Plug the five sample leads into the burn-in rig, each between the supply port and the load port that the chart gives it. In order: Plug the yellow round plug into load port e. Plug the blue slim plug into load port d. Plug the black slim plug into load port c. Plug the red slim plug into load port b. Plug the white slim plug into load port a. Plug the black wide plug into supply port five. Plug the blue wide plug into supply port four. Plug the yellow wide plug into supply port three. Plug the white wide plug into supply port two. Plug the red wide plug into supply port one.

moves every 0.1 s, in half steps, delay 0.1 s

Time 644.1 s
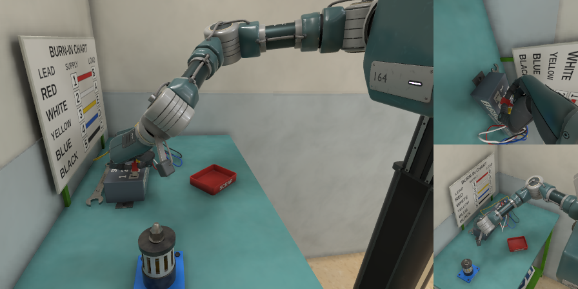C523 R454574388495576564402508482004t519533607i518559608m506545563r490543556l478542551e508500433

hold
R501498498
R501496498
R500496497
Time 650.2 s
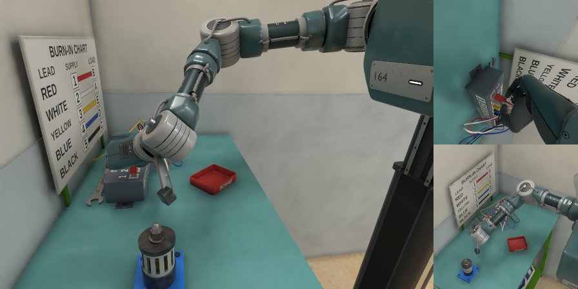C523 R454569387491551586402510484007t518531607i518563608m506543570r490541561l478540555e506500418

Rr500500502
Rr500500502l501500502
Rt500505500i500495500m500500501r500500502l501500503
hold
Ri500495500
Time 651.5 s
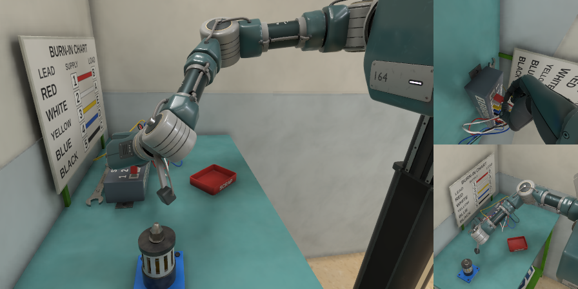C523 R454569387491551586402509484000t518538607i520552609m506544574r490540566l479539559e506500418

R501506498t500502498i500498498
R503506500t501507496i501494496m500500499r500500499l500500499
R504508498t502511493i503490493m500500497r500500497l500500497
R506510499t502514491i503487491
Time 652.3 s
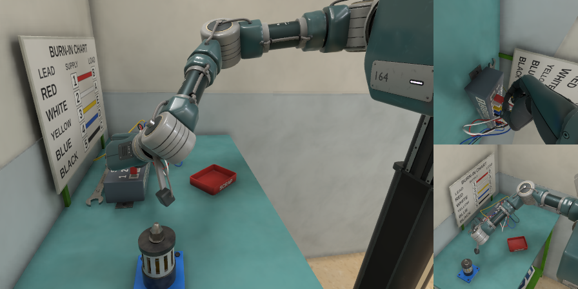C523 R454570387491551586402509484000t517539606i519551608m507544570r490540562l479540556e506501417

R506518499m500500497r500500497l500500498
R507518501m500500497l500500498
R509520502m500500497r500501497l500500498
R506518502m500500497l500501498
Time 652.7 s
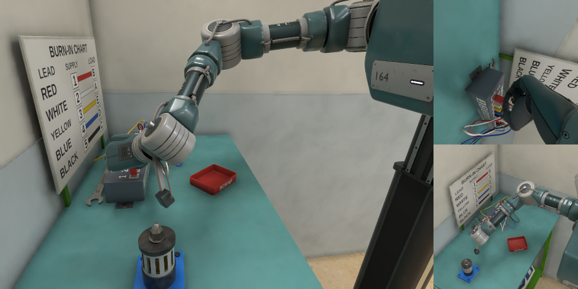C523 R454571387491551586402509484000t517539606i519551608m507544566r490540559l479540553e506502417

R507516501m500501498
Rm500501498r499501499
hold
Rr499502499
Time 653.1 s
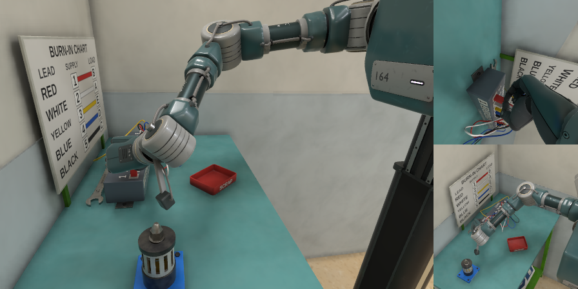C523 R454571387490551586402508484000t517539606i519551608m507545563r490541557l479541551e506502417

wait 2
R509512502t502511494i502491494m500500501r500500501
R509508502t501499499i500504499m500500504l500500503
R506502502t500485501i498518500m499499508r500498505l501498507
R504498501t500481500i497523500r500498508l500499505
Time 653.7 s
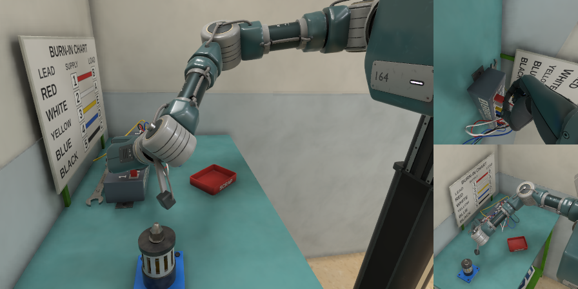C523 R454571387491551586402509484000t517537606i519556606m507544567r490542558l478541554e506502417

R503496500t499481502i497523501
R503492500t499490500i498512500m500500505r500500504l500500502
R504490495i500502500r500500502
R505490488499500502500
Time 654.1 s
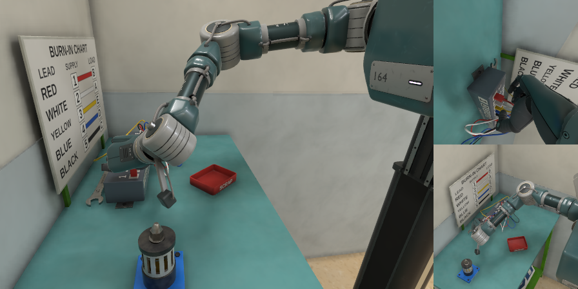C523 R454571387491551586402510484027t516519607i516578607m506544573r490540565l478540558e506501417

R506486477490500499500i500498500r500500501
R507480470481500497500i500499500l500499501e497484503
R511468465474500497500
R513456466471500494500
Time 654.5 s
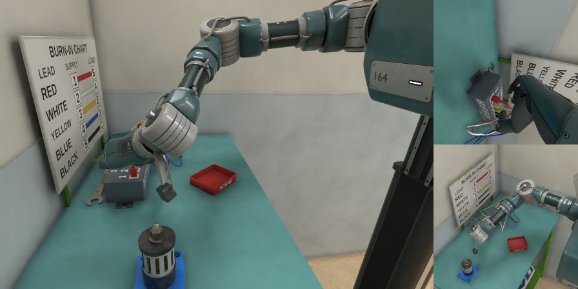C523 R455568382491558581402509483027t516518607i516576607m506544574r490540566l478539559e506499418

R512442479478498492500l501500500
R513434497489496488500
R527432515491490480500
R545436527490486471500e510456569
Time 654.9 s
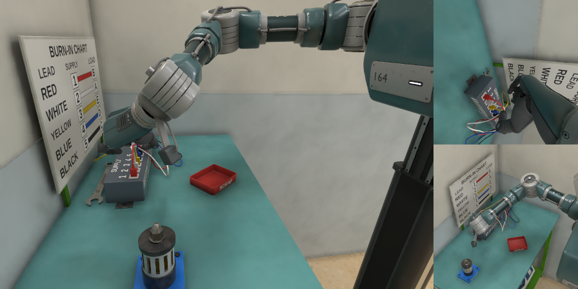C523 R458556379495569572403514479027t516518607i516576607m506544574r490540566l479539559e506493424

R562450541490484468500
R572464547492484470500
R579482555492480470500
R578490560492476472500e541488594
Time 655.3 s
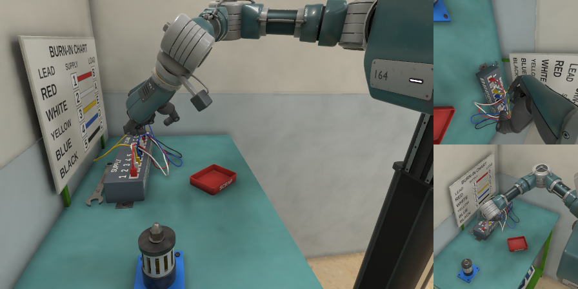C523 R471547388502575567412532467027t516518607i516576607m506544574r490540566l479539559e509486440

R571498565491472480500
R560498566490468487500
R540498562488466495500
R522500552485468503500
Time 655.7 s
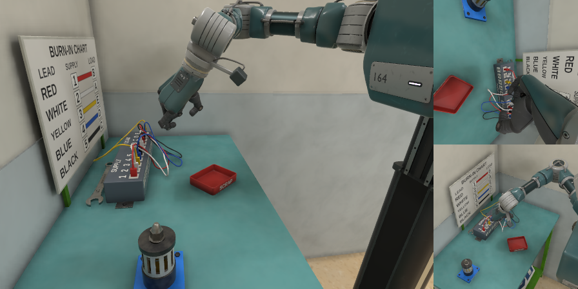C523 R485547401498579561426540446027t516518607i516576607m506544574r490540566l479539559e520484461

R507500542482468506500
R499500536481470510500
R493500530480470512500
R490502528480472512500
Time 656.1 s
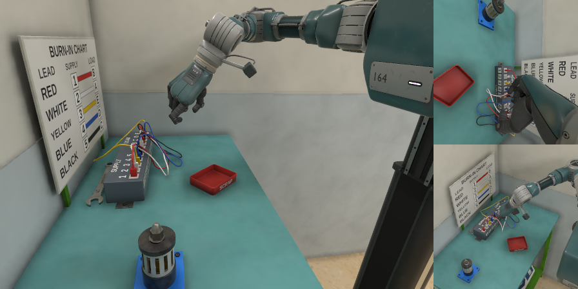C523 R485547410481586548439528426027t516518607i516576607m506544574r490540566l479539559e535486479

R489502525478472510500
R489502522477472512500
R492504516478474510500
R493504512480478509500
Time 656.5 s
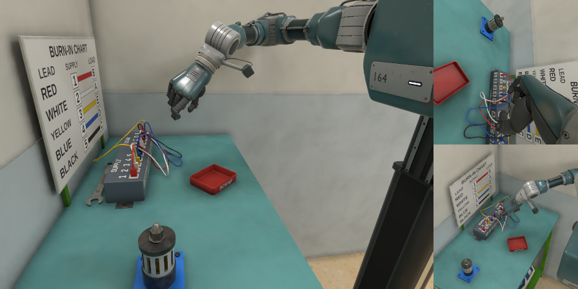C523 R482548414466590528455511411027t516518607i516576607m506544574r490540566l479539559e550489489

R495506506485482506500
R500508503491488505500
R503506500495494503500
hold
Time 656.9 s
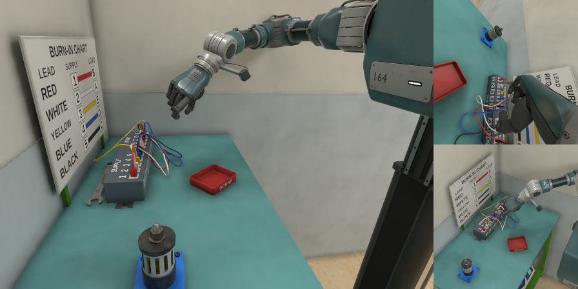C523 R481550415460591515465500406027t516518607i516576607m506544574r490540566l479539559e557490492

hold
R495486496499500510500
R488472495497500519500
R488468495498500522500
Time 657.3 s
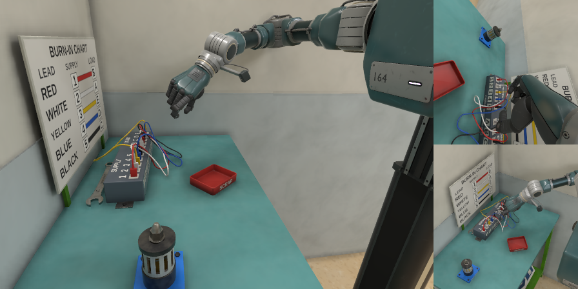C523 R479548414456589514466498406027t516518607i516576607m506544574r490540566l479539559e558490492

R491474498497500519500
R497486497498500512500
hold
hold
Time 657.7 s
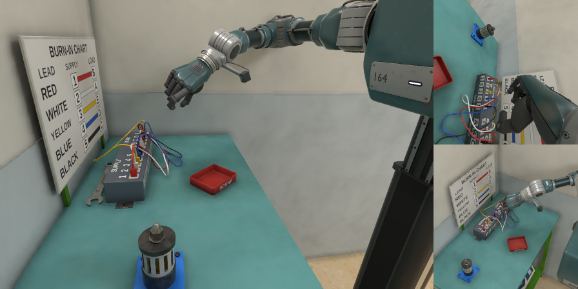C523 R477544414447584512466492406027t516518607i516576607m506544574r490540566l479539559e560490493

R482502506502494504500
R463506513504488511500
R452508517505486512500
R452508517505486512500
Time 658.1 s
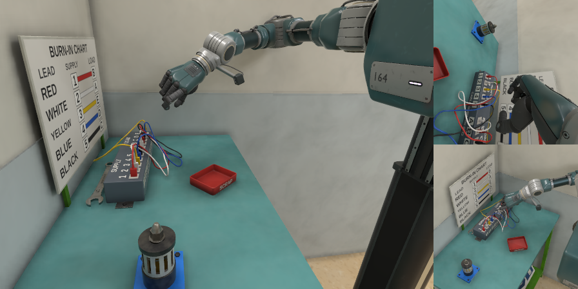C523 R472545416443581511472493404027t516518607i516576607m506544574r490540566l479539559e559490493

R453506518505486512500
R455506517505486512500e482494493
R453506518505486512500
R453508518505486512500
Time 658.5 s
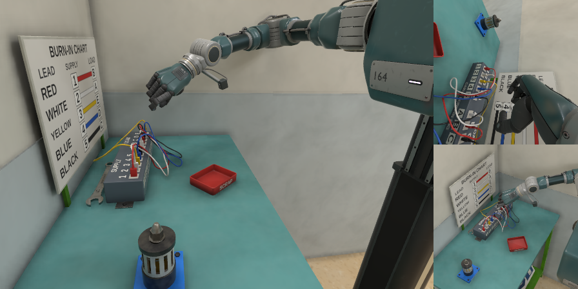C523 R461546420435576507483494402027t516518607i516576607m506544574r490540566l479539559e556490491

R453510518505486512500
R452506520507486514500
R453506518507486514500
R455508517505486512500
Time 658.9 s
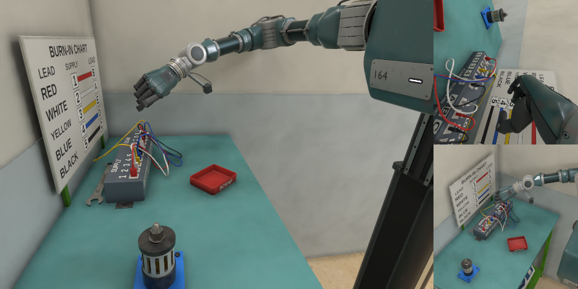C523 R450548424429570503494497400027t516518607i516576607m506544574r490540566l479539559e551491489

R459506515504486511500
R464504512505488509500
R479502506
R494500501502498504500
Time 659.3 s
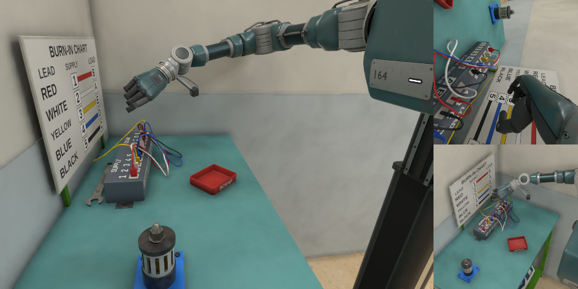C523 R441549427424565497503500400027t516518607i516576607m506544574r490540566l479539559e546495486

hold
hold
hold
hold
R519484477500502497500e502478504
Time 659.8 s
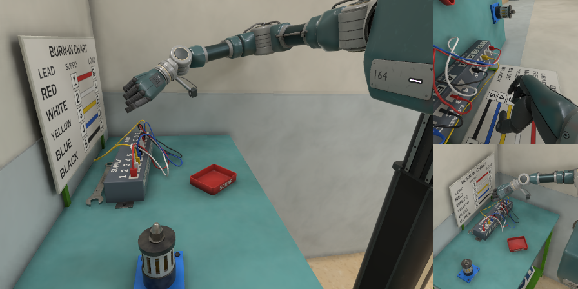C523 R440550428423564497503500400027t516518607i516576607m506544574r490540566l479539559e546496486

R537470458499504492500e505466507
R549458445501506490500
R552460441501508490500
R553460440499508489500
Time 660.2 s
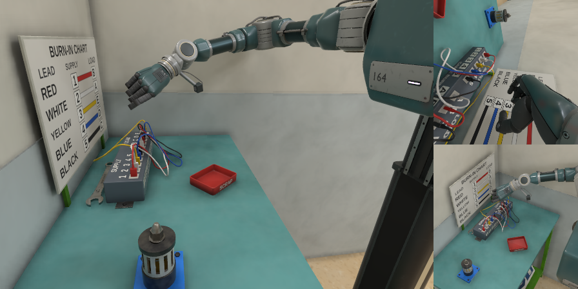C523 R446545421426567499501500400027t516518607i516576607m506544574r490540566l479539559e547490487

R554460438497508487500
R554460438499506489500
R553462440499506489500
R545468449499506489500
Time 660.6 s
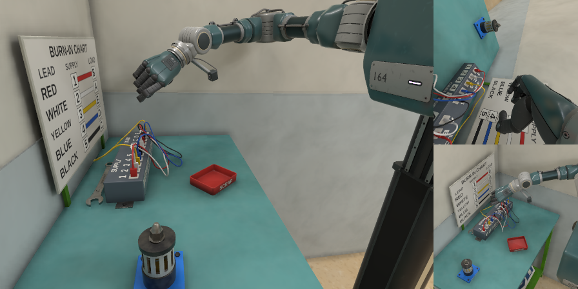C523 R457537409431573503495500400027t516518607i516576607m506544574r490540566l479539559e547486487

R535474461499506492500
R521486478
R509494489
hold
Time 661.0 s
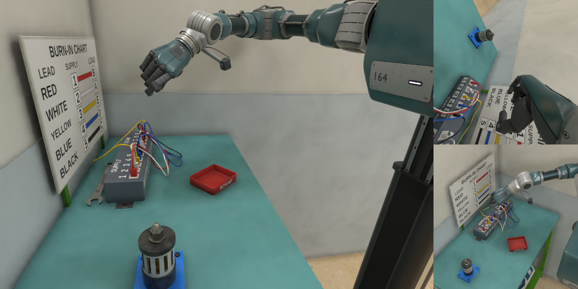C523 R464532402436576506491500400027t516518607i516576607m506544574r490540566l479539559e546484486

hold
hold
hold
hold
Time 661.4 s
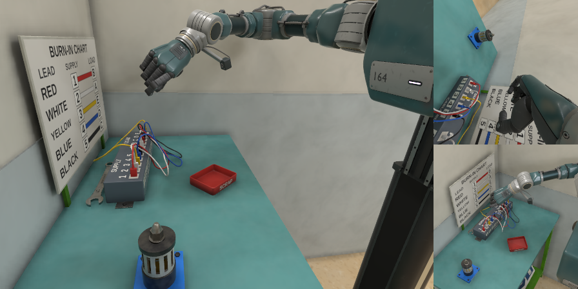C523 R464532402436576506491500400027t516518607i516576607m506544574r490540566l479539559e546484486

hold
hold
hold
